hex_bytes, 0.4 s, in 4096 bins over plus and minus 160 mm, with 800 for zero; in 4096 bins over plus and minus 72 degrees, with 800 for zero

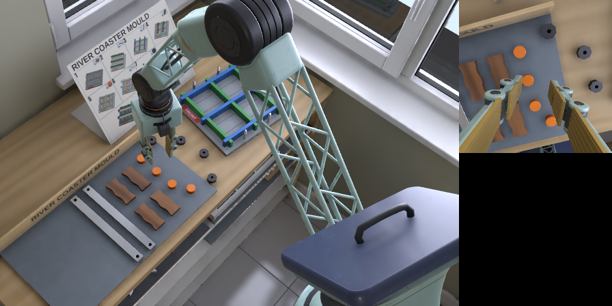R -88 1385 916, 2 100 1, 89 -2 45, 50. Camera 2289, 8 83 56, 100 -9 0

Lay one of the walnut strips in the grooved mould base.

7E44B19397FF80F61AB6B
